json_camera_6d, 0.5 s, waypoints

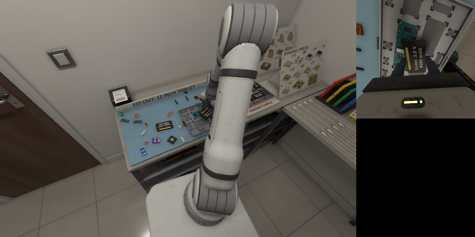R 173 -40 844, 0 62 78, 72 55 -43, 53. Base. Head -17 52. Camera 697, 0 -62 -78
{"arm": {"position": [0.173, -0.040, 0.844], "rotation": [0.697, -0.561, 0.447, 0.717, 0.546, -0.433], "gripper": 0.053}, "base": [0.000, 0.000, 0.000], "head": [-0.299, 0.899]}

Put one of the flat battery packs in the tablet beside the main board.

{"arm": {"position": [0.233, -0.029, 0.856], "rotation": [0.909, -0.330, 0.257, 0.418, 0.709, -0.568], "gripper": 0.047}, "base": [0.000, 0.000, 0.000], "head": [-0.299, 0.899]}
